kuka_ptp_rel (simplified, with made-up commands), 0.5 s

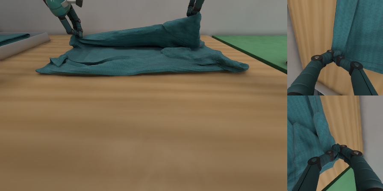R joints 87 54 -50 99 54 -87 71, 639 -170 138, 53 -2 -85, 82 -23 52, 0, tips 0 0 145, 12 2 146, -12 11 145. L joints 91 61 -68 75 -109 64 -141, 697 288 61, 44 2 -90, -90 0 -44, 0, tips 0 -1 143, 12 8 142, -12 -11 145. Torso joints 421. Base. Head 0 42. Camera 185 0 159, 74 0 -67, 0 -100 0

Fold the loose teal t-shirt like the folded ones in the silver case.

R: PTP_REL {A1 -0.55, A2 0.21, A3 0.29, A4 0.74, A5 1.13, A6 -0.73, A7 0.32}
L: PTP_REL {A1 -0.18, A2 0.29, A3 0.00, A4 0.47, A5 0.17, A6 0.15, A7 0.10}
